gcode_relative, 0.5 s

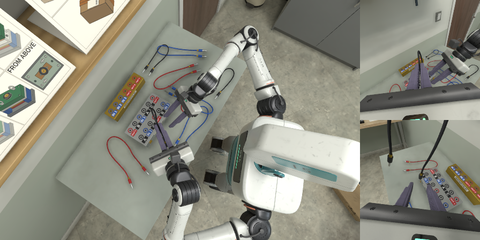R 467 -93 231, 47 52 -72, 65 -75 -11, 45. L 478 -20 400, 53 -68 -50, -79 -62 0, 5. Base. Camera 372 87 1085, 6 -22 -97, -97 -23 0

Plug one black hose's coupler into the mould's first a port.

T1 G91 G1 X29.2 Y24.2 Z-1.0 A0.6 B-0.5 C0.0 S45.0
T2 G91 G1 X-0.7 Y-0.6 Z0.5 A0.0 B0.0 C0.0 S0.0
